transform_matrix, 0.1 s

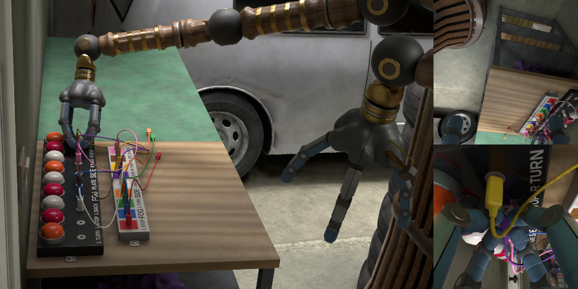R 846 -430 59, 10 57 -82, -60 69 41, 17, tips 0 -18 179, 17 0 179, 0 19 179, -19 -1 179. L 394 367 323, 5 -20 -98, 53 83 -15, 195, tips 0 110 179, 110 0 179, 0 -110 179, -110 0 179. Base. Camera 892 1336 885, -23 -88 -42, -97 21 10
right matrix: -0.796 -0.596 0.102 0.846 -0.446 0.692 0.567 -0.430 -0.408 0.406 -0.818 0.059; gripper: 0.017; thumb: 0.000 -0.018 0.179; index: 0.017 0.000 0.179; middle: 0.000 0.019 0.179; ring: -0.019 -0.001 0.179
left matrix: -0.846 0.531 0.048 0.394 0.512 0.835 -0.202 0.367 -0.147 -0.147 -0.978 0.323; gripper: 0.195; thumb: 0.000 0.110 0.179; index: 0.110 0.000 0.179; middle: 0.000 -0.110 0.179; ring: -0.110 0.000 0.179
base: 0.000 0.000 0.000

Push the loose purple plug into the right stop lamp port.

right matrix: -0.801 -0.592 0.092 0.845 -0.464 0.710 0.531 -0.433 -0.379 0.382 -0.843 0.056; gripper: 0.003; thumb: 0.000 -0.019 0.179; middle: -0.011 0.005 0.171; ring: -0.004 0.011 0.171
left matrix: -0.846 0.531 0.047 0.394 0.512 0.835 -0.202 0.367 -0.147 -0.147 -0.978 0.322
